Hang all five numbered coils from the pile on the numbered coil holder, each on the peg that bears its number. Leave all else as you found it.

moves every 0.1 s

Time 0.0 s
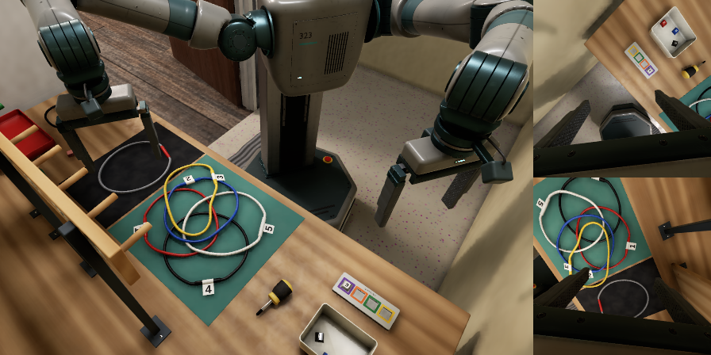C550 R424636376500600500404500473128e386570452 L567630337500600500404500473128e612576409

R501499501 L501499502
R501498501 L501498502
R501494501e500496498 L501494502e497497499
R500489502e500491498 L500489501e497492499
R500483502e500485498 L500483501e497486499
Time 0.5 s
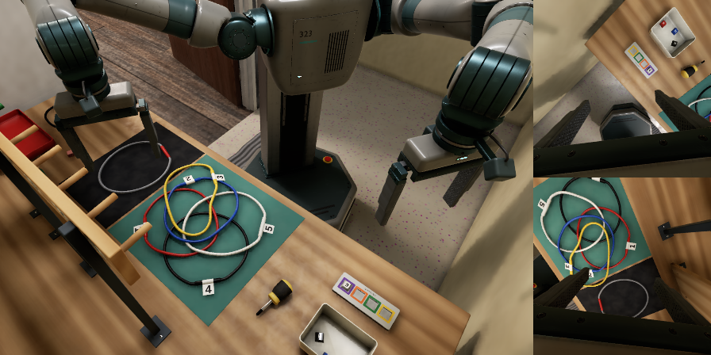C550 R424634376500600500404500473128e386569452 L567628337500600500404500473128e612574409

R500478502e500479498 L500478502e497481499
R501473501e501475498 L501473502e496476499
R501467501e502472498 L501468502e495473499
R501466501e502471498 L501466501e494473499
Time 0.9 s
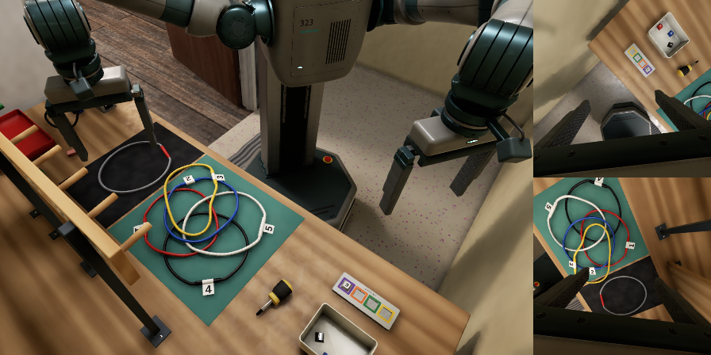C550 R424625376500600500404500473128e386561452 L567619337500600500404500473128e612567409

R500468502e501472498 L500468501e495473499
R500469502e501471498 L500469501e496473499
R501470502e500472498 L501471502e497473499
R501470501e501472498 L501471502e497474499
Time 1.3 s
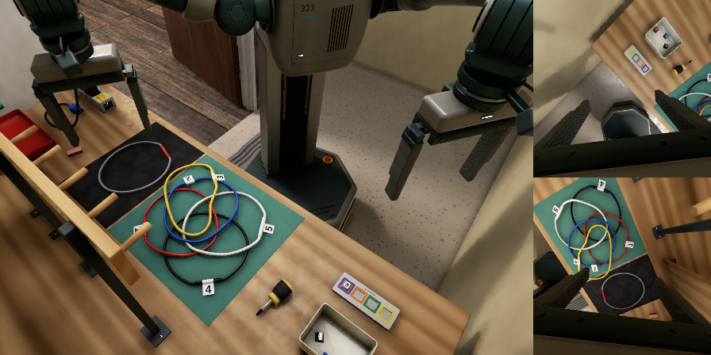C550 R424615376500600500404500473128e386551452 L567609337500600500404500473128e611557409

R501472501e501474497 L501472502e497475499
R501473501e500474497 L501473502e497476499
R501472502e500474498 L501472501e497475499
R500471502e500473498 L501471501e496474499
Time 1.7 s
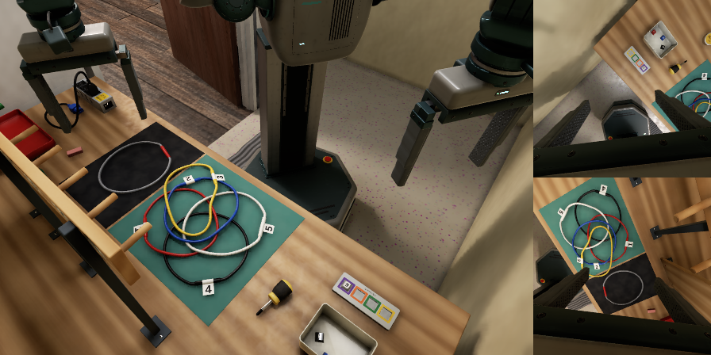C550 R424606376500600500404500473128e386542452 L567600337500600500404500473128e611548409

R500471502e500473498 L501472502e497474499
R501471502e501473497 L501471502e496474499
R501472501e501473497 L501473502e497475499
R501472501e501473497 L501472502e496475499
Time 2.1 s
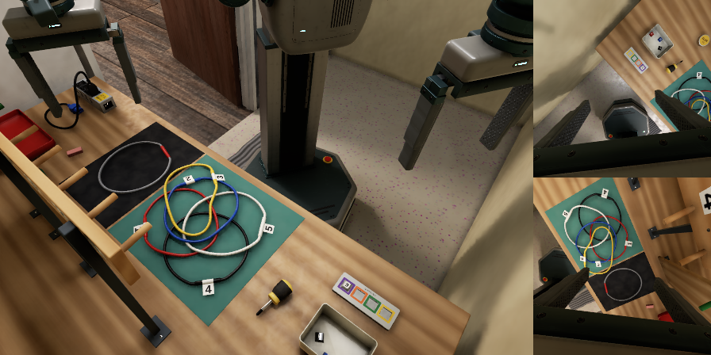C550 R424597376500600500404500473128e386533452 L567591337500600500404500473128e611539409

R501473501e500474497 L500473502e496476498
R501471502e500473498 L500471502e496475498
R501471502e500473498 L500472502e496475498
R500472502e500473498 L501473502e497475498
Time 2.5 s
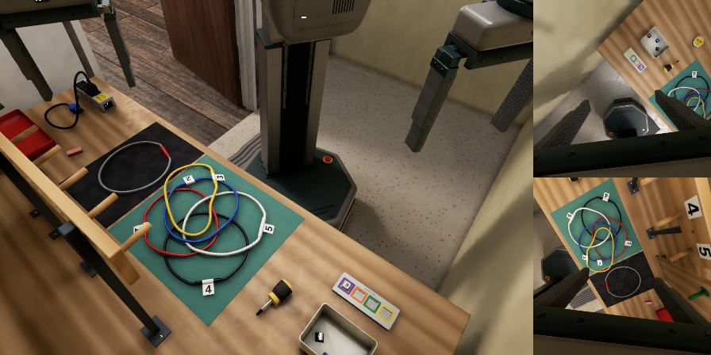C550 R424588376500600500404500473128e386524452 L567582337500600500404500473128e611530409

R500471502e500473497 L501472502e496474499
R501470501e500473497 L501471501e496474499
R501470501e501472497 L501470501e496473499
R501471502e501472497 L501470502e496474499
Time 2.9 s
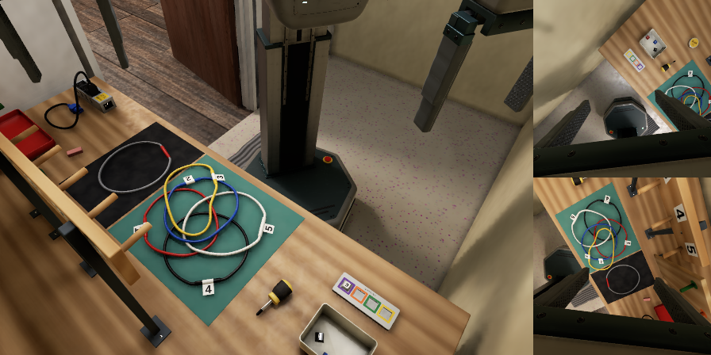C550 R424579376500600500404500473128e386515452 L567573336500600500404500473128e611520409

R501473502e500474497 L501473502e497475499
R501477502e499476497 L501477502e499477498
R501483502e499481497 L501483502e499482498
R500489502 L501489502
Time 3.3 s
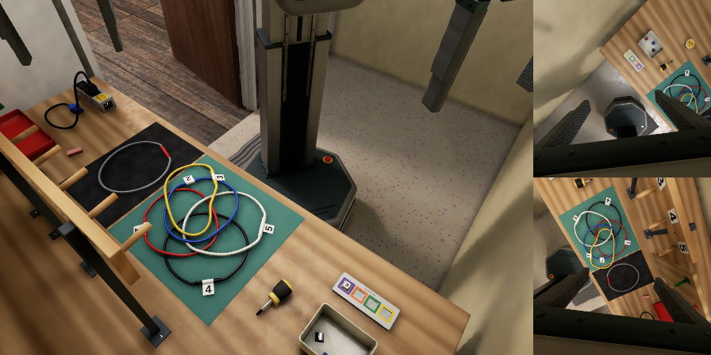C550 R424572376500600500404500473128e386506452 L567566337500600500404500473128e612512409

hold
hold
R501497501
hold
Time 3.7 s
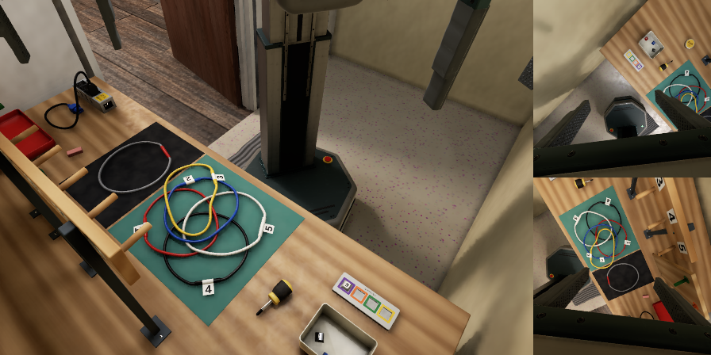C550 R424571376500600500404500473128e386505452 L567565336500600500404500473128e612511409

hold
L501499502
R501501503500500500460
R503511506500500500460
R505524510500500500460
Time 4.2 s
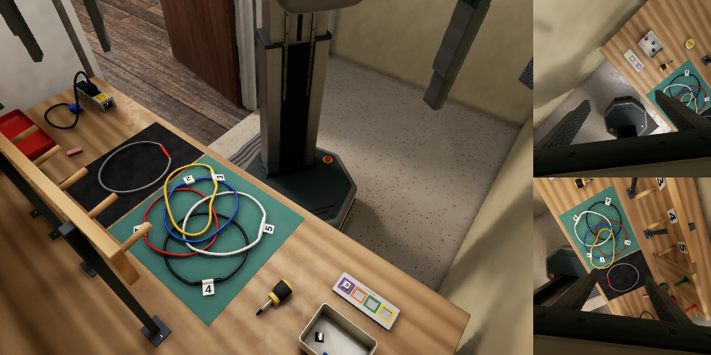C550 R424572376500600500404500473088e385506453 L567565336500600500404500473128e612511409

R508539516500499500460
R510550521500497500460
R512557524499491500474
R513560526500485500500
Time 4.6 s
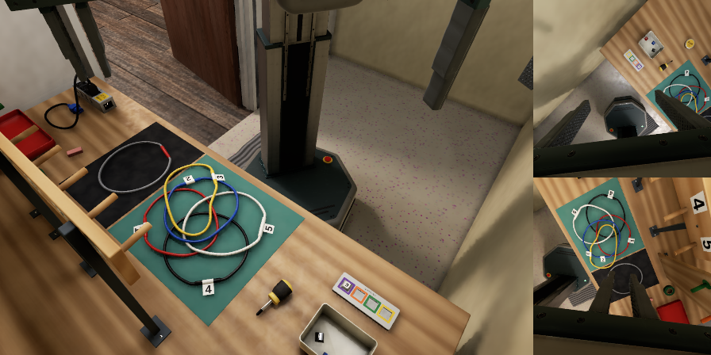C550 R427588382500600500405500470026e382512454 L567565336500600500404500473128e612511409

R514560526500478500500
R514560527500472500500
R515560527500467500500
R514560527500465500500
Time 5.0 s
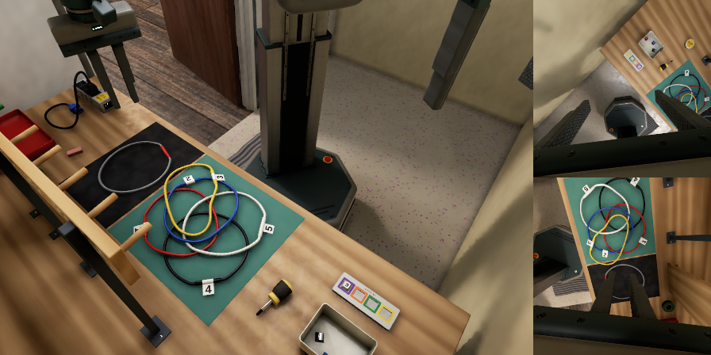C550 R431608390500600500417500444026e380518454 L567565336500600500404500473128e612511409

R514560528500464500500
R514560528500464500500
R514560528500463500500
R514560528500463500500
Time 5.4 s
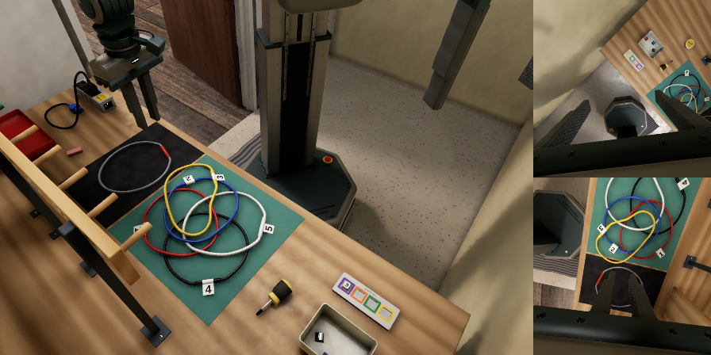C550 R435629398500600500448500415026e379525450 L567565337500600500404500473128e612511409

R514560527500464500500
R514560527500464500500
R514560527500464500500
R513561525499464500500
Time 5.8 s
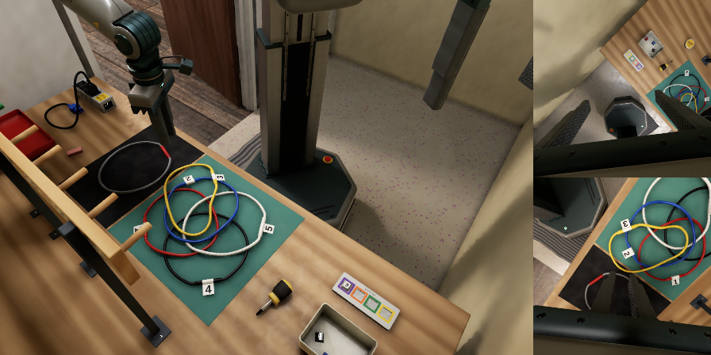C550 R440649407500600500487500401026e378537444 L567565336500600500404500473128e612511408

R511561522499464500500
R509560518500465500500
R506551512500470500500
R504540507500477500500
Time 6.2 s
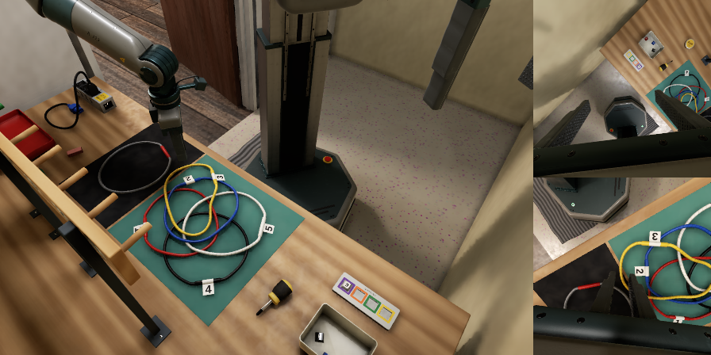C550 R443670413500600500527500404026e378554440 L567565337500600500404500473128e612511409

R502523504499486500500
R501511502
hold
hold
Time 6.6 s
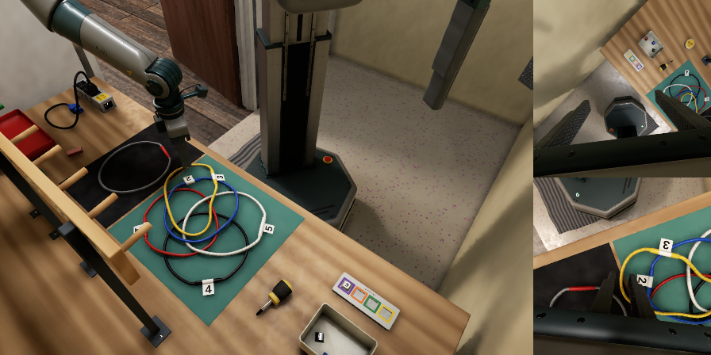C550 R443676413500600500538500408026e379560440 L567565337500600500404500473128e612511409

hold
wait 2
R501498502
R501497502
hold
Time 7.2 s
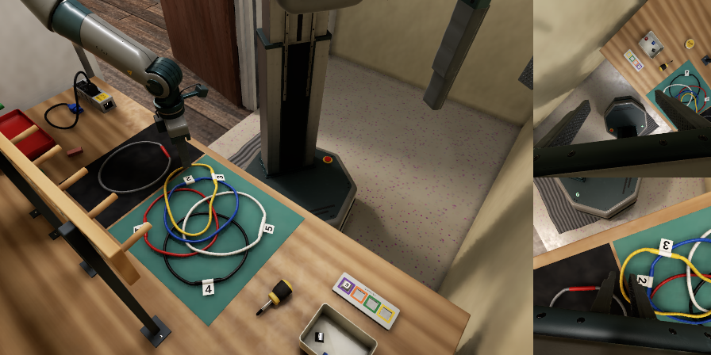C550 R443676413500600499538500408026e379559440 L567565336500600500404500473128e612511408

hold
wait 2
R501501501
R501503501
R501505501
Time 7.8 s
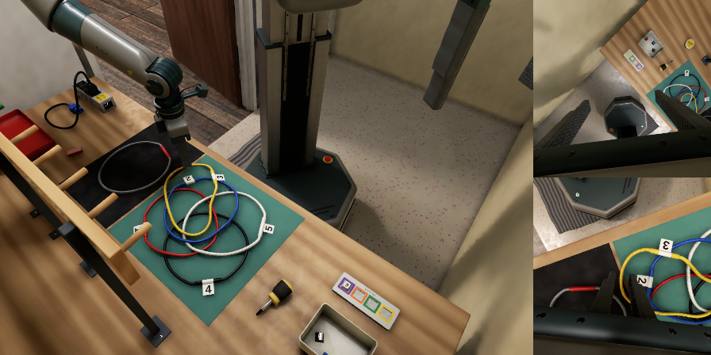C550 R443676413500600499538500408026e379560440 L567565336500600500404500473128e612511408

R500506501
R501506501
R501506501
R501506501
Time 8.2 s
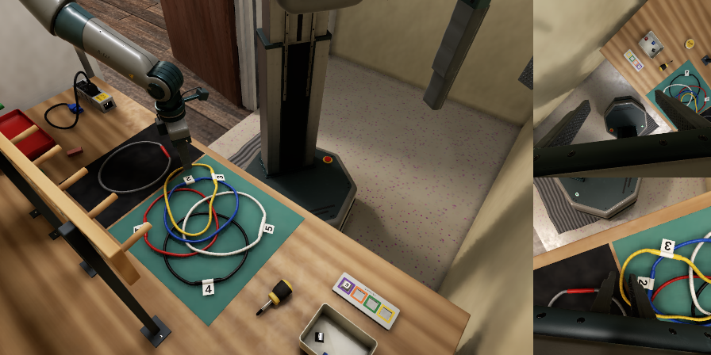C550 R443678413500600500538500408026e379562440 L567565336500600500404500473128e612511408

R500506501
R500505501
R500505501
R501505501
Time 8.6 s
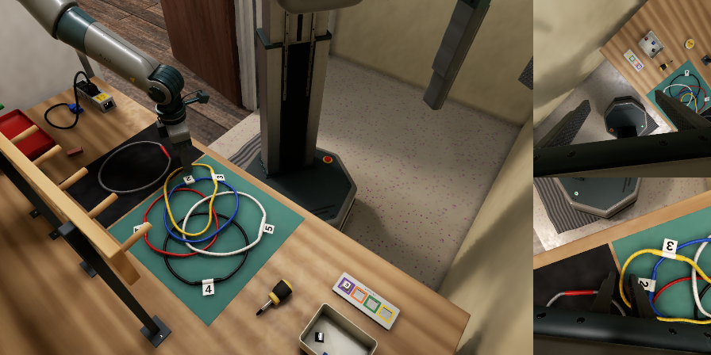C550 R443680413500600500538500408026e379564440 L567565336500600500404500473128e612511408

R501506501
R501506501
R500506501
R501499501
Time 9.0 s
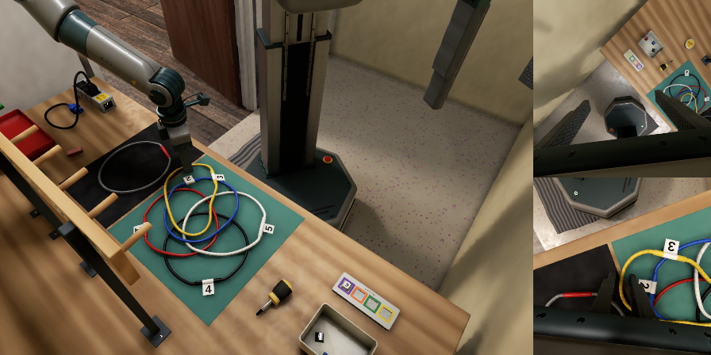C550 R443682413500600500538500408026e380565440 L567565337500600500404500473128e612511408

R500499501
hold
hold
hold
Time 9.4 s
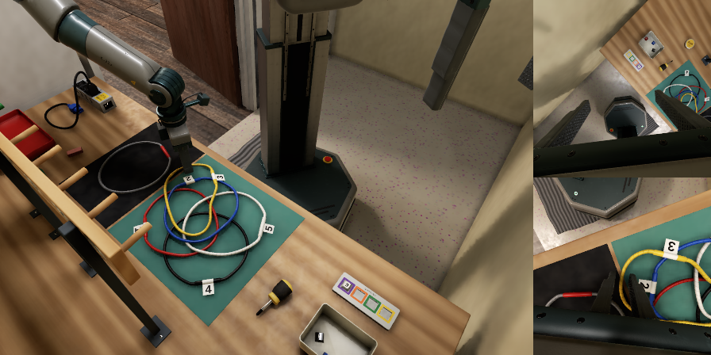C550 R443682413500600500538500408026e380565440 L567565336500600500404500473128e612511408

hold
R500499501500500500474
hold
hold
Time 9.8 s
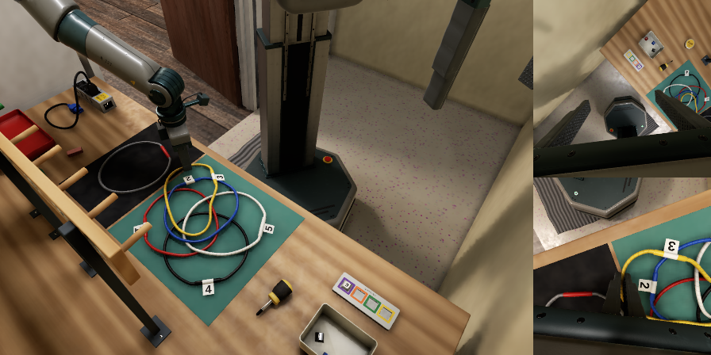C550 R443682413500600500538500408006e380565440 L567565337500600500404500473128e612511408

R501499501
hold
hold
R501486501
R501472499500501500500
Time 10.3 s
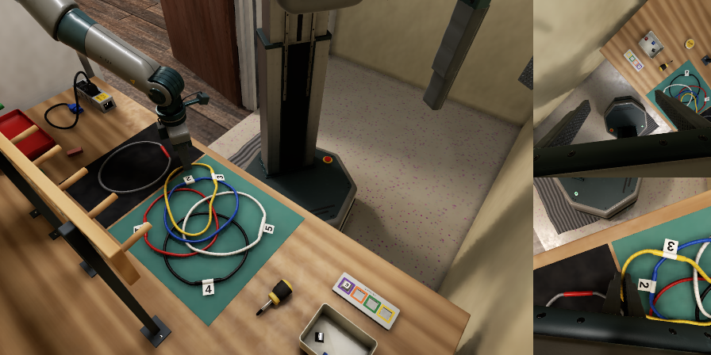C550 R443680413500600500538500408006e379564440 L567565336500600500404500473128e612511408

R500455494499503501500
R500444489499506501500
R500439481498511501500
R499438474498514500500
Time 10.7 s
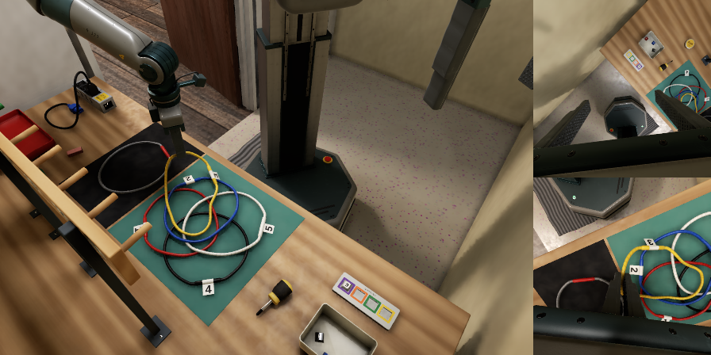C550 R443662408499600498530498405006e378552441 L567565337500600500404500473128e612511409

R499440469498517500500
R499441466497518500500
R499441465497519500500
R498441464497519501500
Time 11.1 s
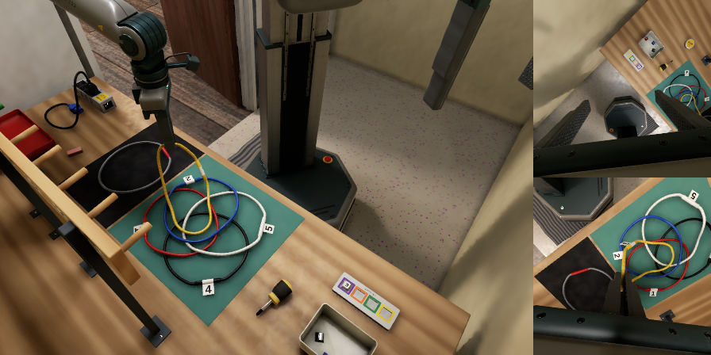C550 R442643397498600495510496401006e378542442 L567565336500600500404500473128e612511408

R498442464497519501500
R498442464497518501500
R498442464496519500500
R498442463496519500500
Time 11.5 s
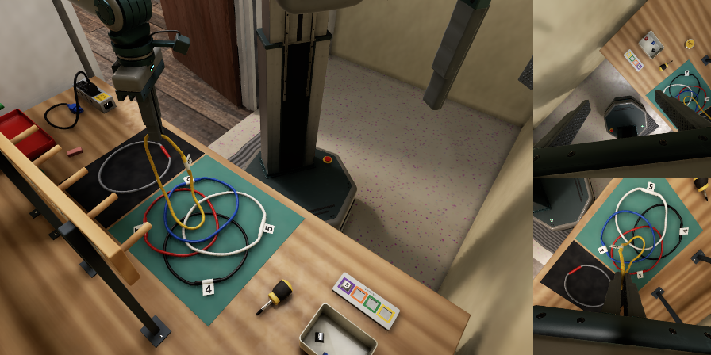C550 R441624384496600492488492401006e378542442 L567565336500600500404500473128e612511409

R498443462496519500500
R498445459497519501500
R498448456497519501500e521563454
R498451455497519501500
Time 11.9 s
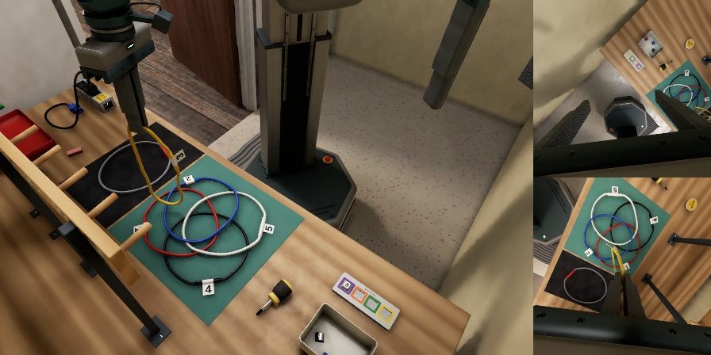C550 R440606370495599490467489406006e381556434 L567565337500600500404500473128e612511409

R498458457497518502500
R498465461497516502500e527519455
R498470463497514502500e521499464
R498471461497514502500e517483469
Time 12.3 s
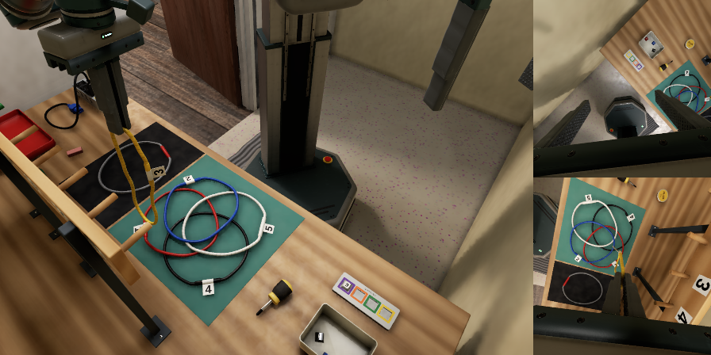C550 R439595356491599489451486414006e390565419 L567565336500600500404500473128e612511409

R498473458497514501500e517480471
R497476458497514501500e516479474
R498481463497512501500e516482476
R498486473497509501500
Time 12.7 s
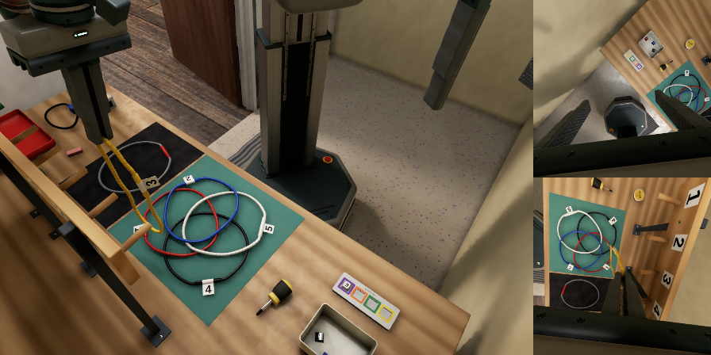C550 R438588342489599488438484423006e395558410 L567565336500600500404500473128e612511409

hold
R500495495
hold
hold
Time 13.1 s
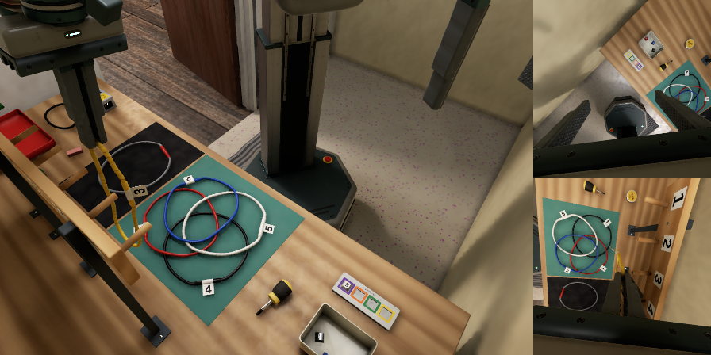C550 R438586340488598487436482425006e397557407 L567565337500600500404500473128e612511409

hold
hold
hold
R501499502
